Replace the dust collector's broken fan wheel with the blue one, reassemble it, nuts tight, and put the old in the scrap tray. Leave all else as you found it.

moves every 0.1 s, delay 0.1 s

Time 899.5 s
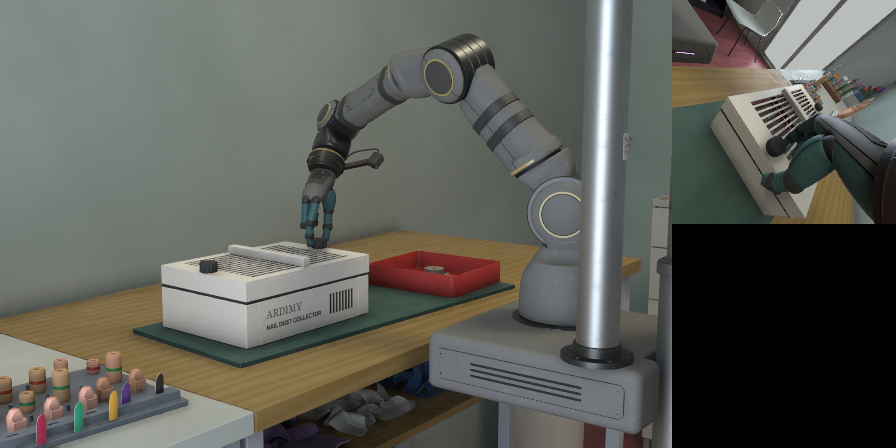C509 R494566632500600500454500411028t512512604i512568606m506537562e547497596

R501500508i502488498
R502500508
R503499508
R504499508
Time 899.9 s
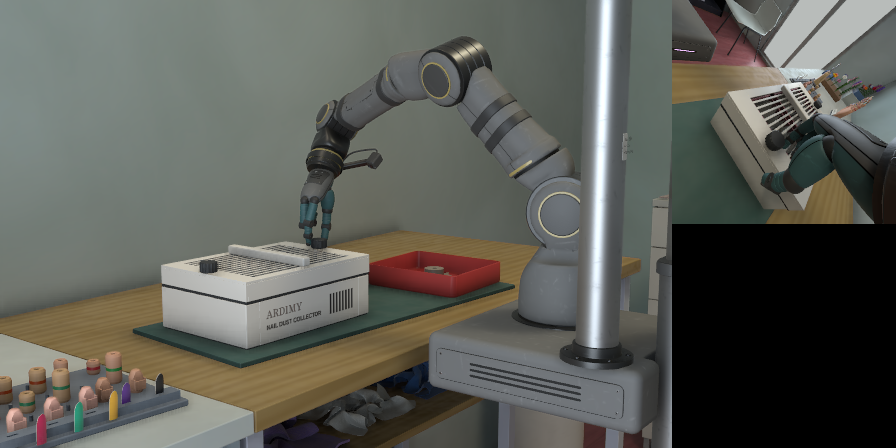C509 R494566634500600500454500411026t512512604i512565605m506537562e546498597

R505499508
R505499507i501497500
R506500506i501501501
R506500505i500504501
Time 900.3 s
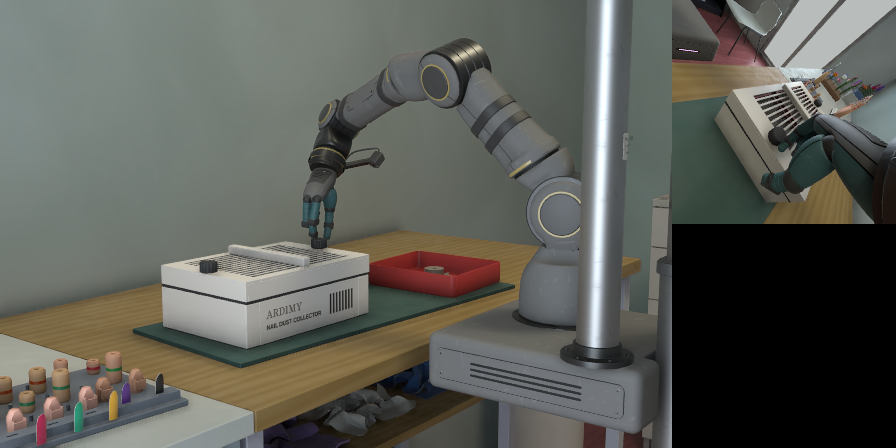C509 R495566636500600500454500411023t512512604i514558604m506537562e546499598

R506500504i500505501
R507500503i500506501
R508500501i500506501
R509500500i501506500
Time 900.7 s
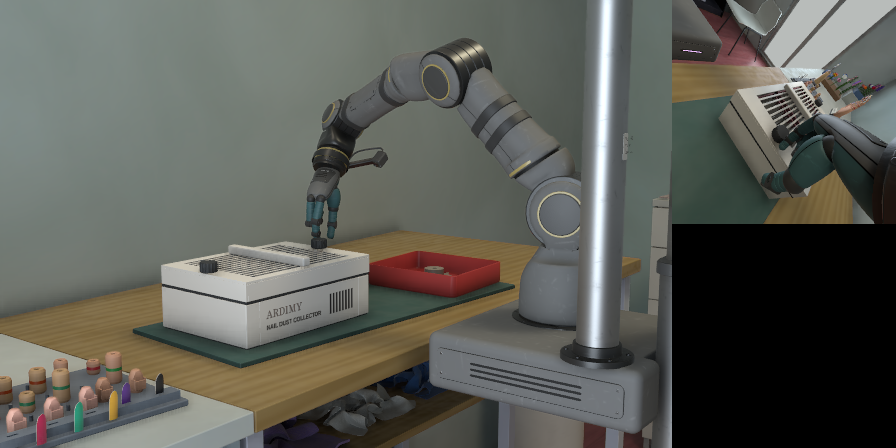C509 R497566637500600500454500411025t512512604i513562605m506537562e547499599

R508500498i501506500
R508500497i501506500
R507500495i501507500
R506500494
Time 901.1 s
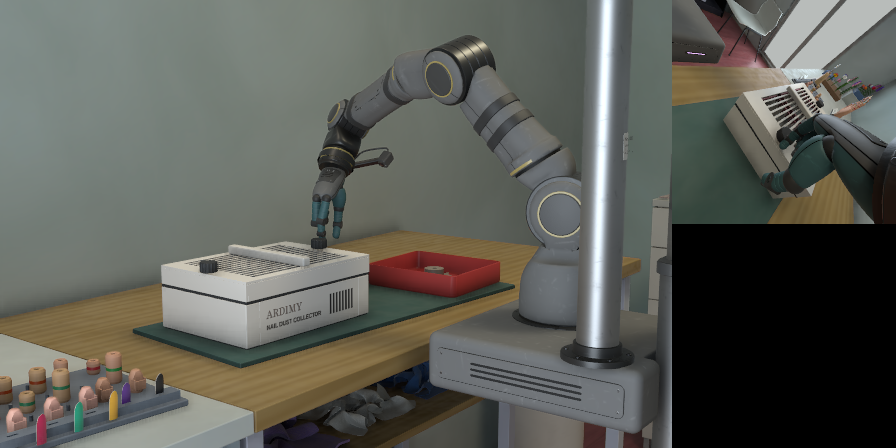C509 R499566637500600500454500411025t512512604i513563605m506537562e548498599

R505500493i500508501
R504501492i500509501
R502501492i500510501
R500501491
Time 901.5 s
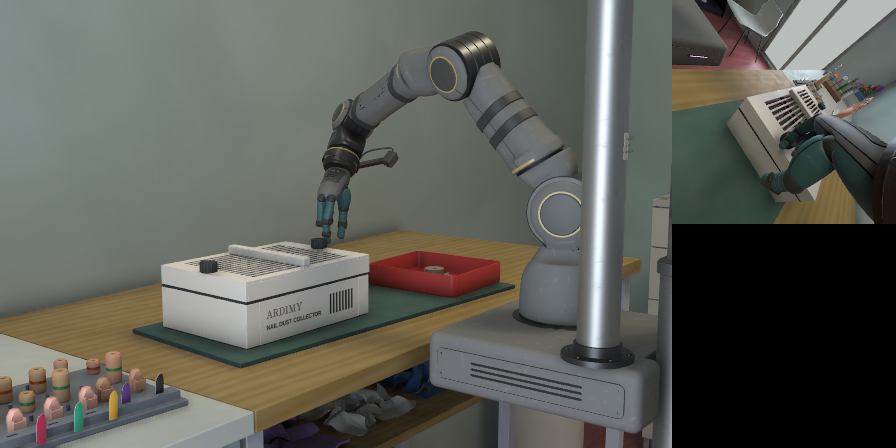C509 R501566636500600500454500411026t512512604i514564606m506537562e549496597

R498501491i499510500
R497500491i498511499
R496500492
R495500492i497512499
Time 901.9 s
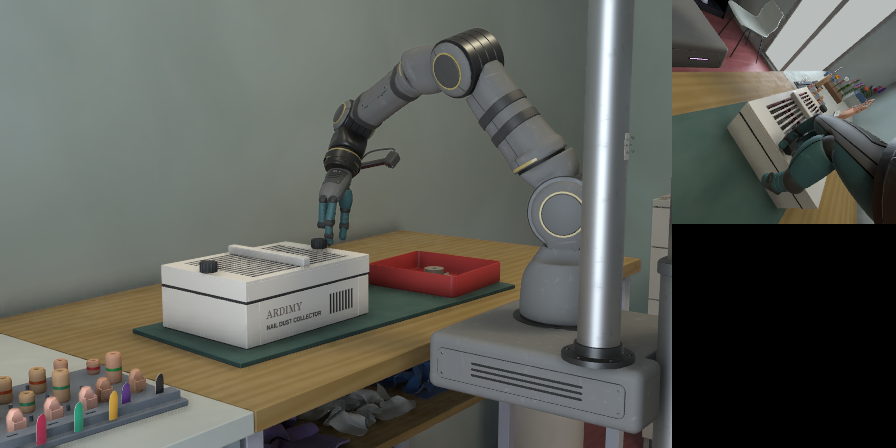C509 R502566634500600500454500411026t512512604i515564606m506537562e550495596

R493500493i497512499
R493500495
R493500496i496506499
R494500497i496501500
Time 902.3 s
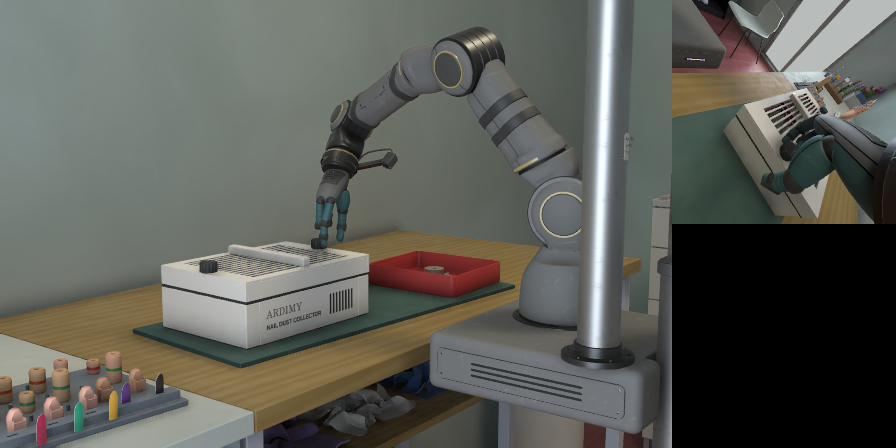C509 R500566631500600500455500411031t512512604i513575605m506537562e550495595

R494500498i498497500
R494499498i499495501
R494499499i500494500
R494499500i501493500
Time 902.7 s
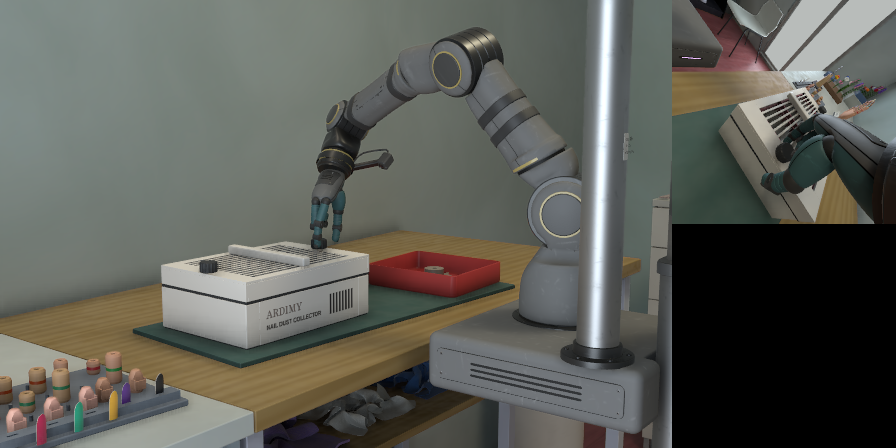C509 R498566630500600500454500411031t512512604i511574605m506537562e550495595

R495500502i501492500
R495500503i501493500
R495500504i501492500
R496500504
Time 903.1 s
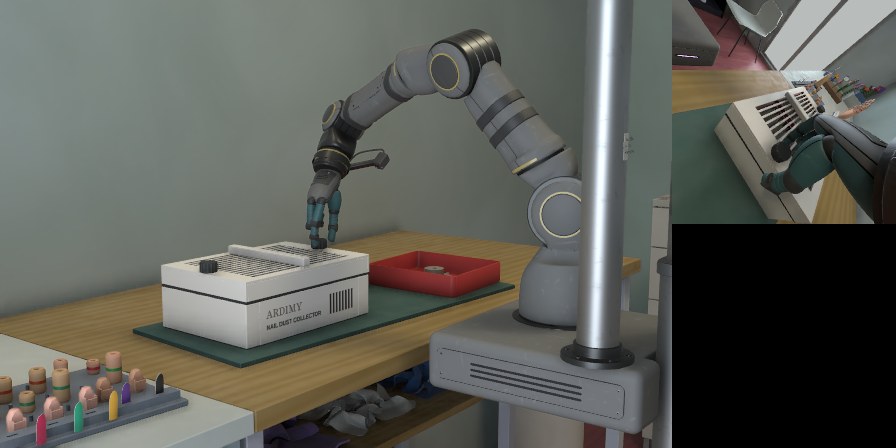C509 R496566630500600500454500411029t512512604i512571605m506537562e549495595

R497500504i501492500
Ri501491500
hold
Ri500490500
